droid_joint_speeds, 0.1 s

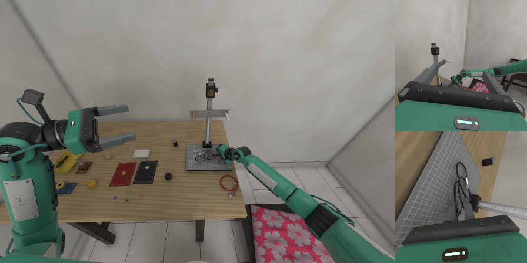R joints 39 24 -53 78 -117 39 -113, 711 -45 50, 47 64 -61, 37 49 79, 14. L joints 17 35 22 143 -86 71 -14, 425 219 498, 52 -85 -7, -85 -51 -11, 110. Torso joints 723. Camera 139 7 723, 76 6 -65, 8 -100 0

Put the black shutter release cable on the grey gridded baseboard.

[-0.01, 0.05, 0.01, 0.07, 0.01, 0.02, 0.02, 0.78, 0.00, 0.00, 0.00, 0.00, 0.00, 0.00, 0.00, 0.00, 0.000]
